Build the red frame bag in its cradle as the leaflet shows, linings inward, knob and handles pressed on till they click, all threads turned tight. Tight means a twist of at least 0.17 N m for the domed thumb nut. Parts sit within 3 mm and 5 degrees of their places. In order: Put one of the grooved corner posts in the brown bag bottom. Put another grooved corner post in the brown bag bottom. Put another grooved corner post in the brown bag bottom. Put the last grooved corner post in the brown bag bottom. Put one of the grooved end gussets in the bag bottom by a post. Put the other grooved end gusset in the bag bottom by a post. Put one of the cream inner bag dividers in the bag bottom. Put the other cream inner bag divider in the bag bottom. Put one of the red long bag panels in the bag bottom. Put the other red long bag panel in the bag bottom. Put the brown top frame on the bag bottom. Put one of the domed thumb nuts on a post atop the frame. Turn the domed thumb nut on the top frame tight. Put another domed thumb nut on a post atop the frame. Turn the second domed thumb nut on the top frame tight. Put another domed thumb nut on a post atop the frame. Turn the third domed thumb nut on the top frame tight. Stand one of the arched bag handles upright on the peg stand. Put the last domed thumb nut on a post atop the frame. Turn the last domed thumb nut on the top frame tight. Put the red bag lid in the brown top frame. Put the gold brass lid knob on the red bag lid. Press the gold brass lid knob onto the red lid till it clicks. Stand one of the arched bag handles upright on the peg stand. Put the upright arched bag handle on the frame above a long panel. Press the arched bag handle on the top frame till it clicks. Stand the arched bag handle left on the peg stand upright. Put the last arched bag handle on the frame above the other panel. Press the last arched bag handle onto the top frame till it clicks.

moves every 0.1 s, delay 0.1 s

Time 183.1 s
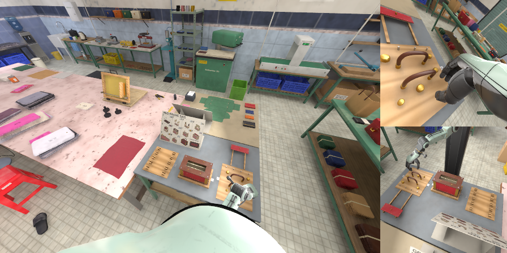C546 R590736319500600500598500522042t520526649i531587650m508587650r487548580e505670244 E523546

R492498509499526500500
R494508507499520500500
R497517505500512501500
R498519502500506501500
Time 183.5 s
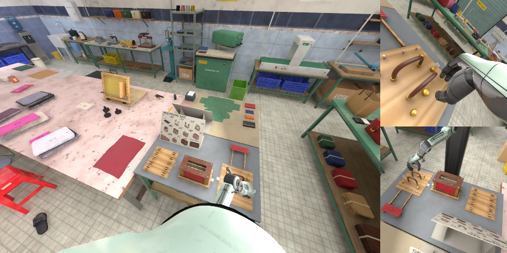C546 R587739322500600500600500492042t520526649i531587650m508587650r487548580e509670250 E523546

R499514500
R500508499
hold
hold
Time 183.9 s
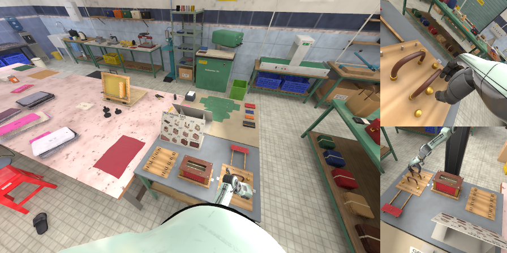C546 R587743322500600500600500491042t520526649i531587650m508587650r487548580e509670251 E523546

hold
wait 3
R499497502500494500500t500503500i500497500m500497500
R499493504500487500500t500505500i500495500m500495500
R498489505500480500500i500495500m500495500
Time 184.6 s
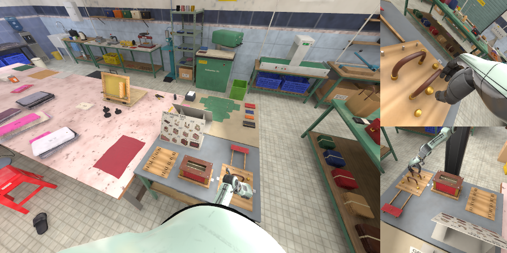C546 R587742323500600500600500497039t520527649i531585650m508586650r487548580e508670249 E523546

R498486507500475500500t500506499m500497499r500500499
R498485508500474500500t501514497i499494499m500494498r500500497
R498485508501474500500t500499500i500499500m500499500r499500500
R499485508501474500500t499497501i500501500r500500501
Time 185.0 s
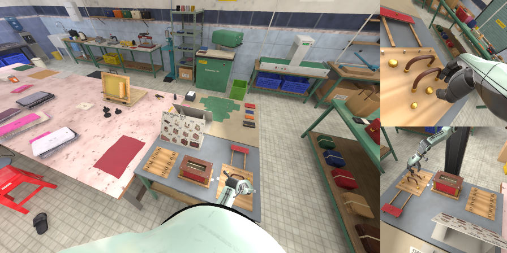C546 R586736326500600499594501534023t520537647i530579650m508579649r487548578e506670245 E523546

R498486507500474500500
R498486507500474500500
R498486508501474500500t500499500
R498486508501474500500
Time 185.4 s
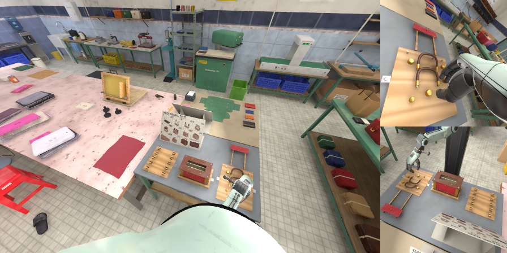C546 R585730330500600499573500568031t519531649i530581650m508581650r487548580e506670245 E523546

R498487507500474500500
R499488507500475501500
R499494506500480501500
R499502504500487500500
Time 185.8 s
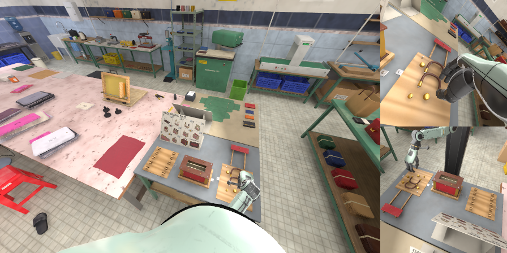C546 R584724333501600500542500591031t519531649i530581650m508581650r487548580e511670248 E523546

R500508502500494501500
R500509500
R500505500500500500500
hold
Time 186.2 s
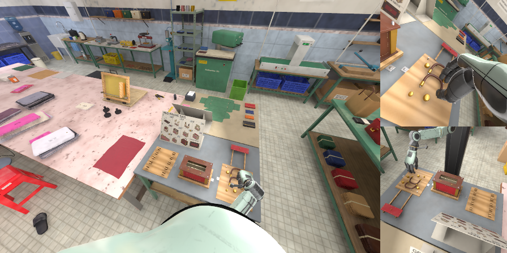C546 R584727333500600500534500594031t519531649i530581650m508581650r487548580e512670249 E523546

R499500500
hold
hold
hold
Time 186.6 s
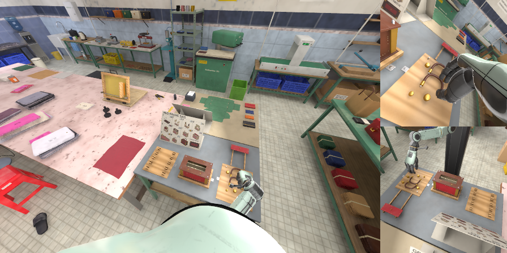C546 R584727333500600500534500594031t519531649i530581650m508581650r487548580e512670249 E523546

hold
R500491500
R500482500
R500473500
R500468500
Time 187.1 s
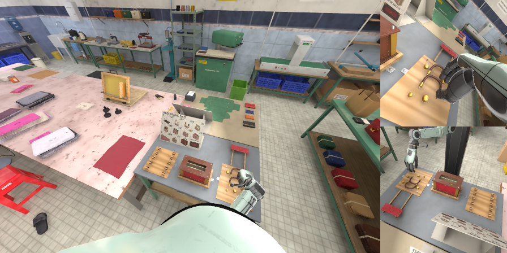C546 R584720333501600500535500594031t519531649i530581650m508581650r487548580e512670249 E523546

R501469500
R501475500
R500482500
R500489500
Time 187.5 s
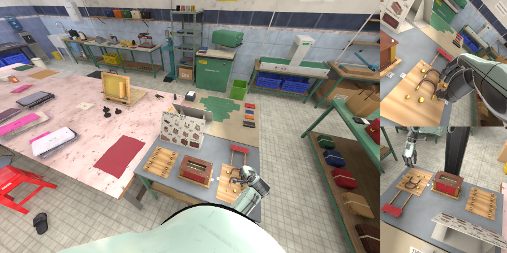C546 R584709333501600500535500594031t519531649i530581650m508581650r487548580e513670250 E523546

R500494500
hold
hold
hold
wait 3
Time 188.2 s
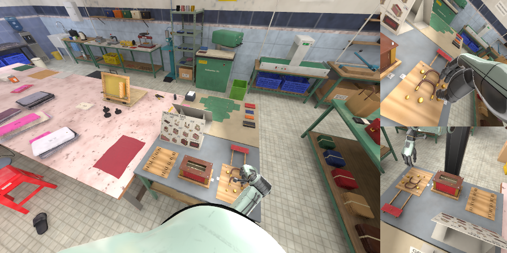C546 R584707333500600500534500594031t519531649i530581650m508581650r487548580e513669250 E523546

R503504510500501500500
R508508522
R512513534500502500500
R515517541500503500500
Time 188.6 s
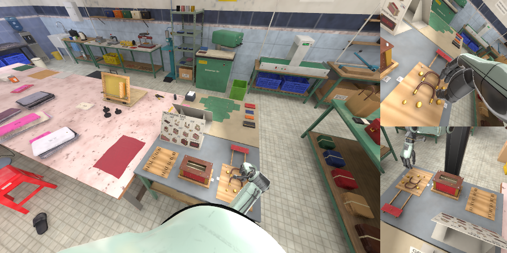C546 R587711342500600500536500593031t519531649i530581650m508581650r487548580e518668256 E523546

R516522544500503500500
R515524540501503499500
R509525526501502499500
R504524512
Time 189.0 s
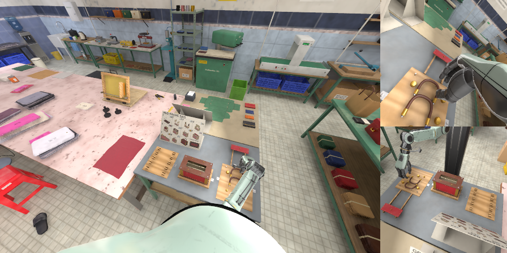C546 R593721358499600499540501592031t519531649i530582650m508581650r487548580e527664266 E523546

R501518504501501499500
R500512500
R500507499
hold
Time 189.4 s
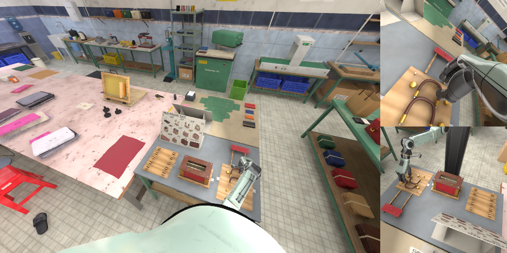C546 R594727359500600499541501591031t519531649i530582650m508581650r487548580e527664267 E523546

hold
hold
hold
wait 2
R502494504500497500500
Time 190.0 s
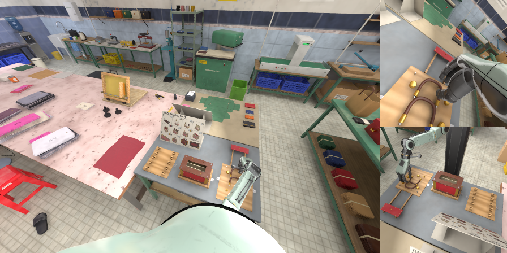C546 R594728359500600500541500591031t519531649i530582650m508581650r487548580e527664267 E523546

R503489508500495500500
R503493508500496500500
R502502506500497500500
R501507503
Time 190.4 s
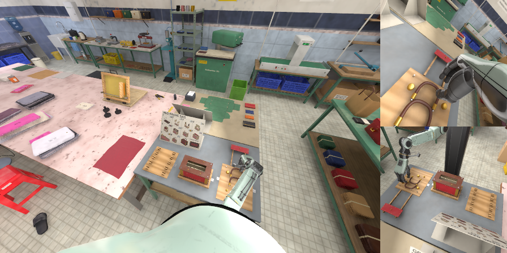C546 R595725362500600499535500594031t519531649i530582650m508581650r487548580e530663270 E523546

R501507501
R500504500
hold
hold
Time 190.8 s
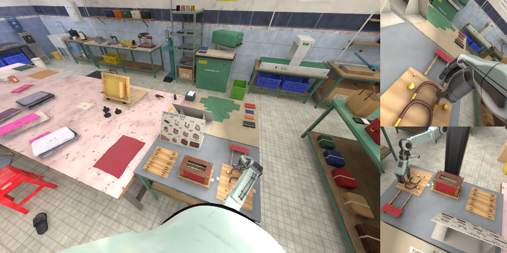C546 R595727362500600500535500594031t519531649i530582650m508581650r487548580e530663270 E523546

hold
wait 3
R501507501501499500500t500504500i500497500m500497500
R503514502501498501500t500505500i500496500m500495500
R502515501t500505500i500496500m500495500
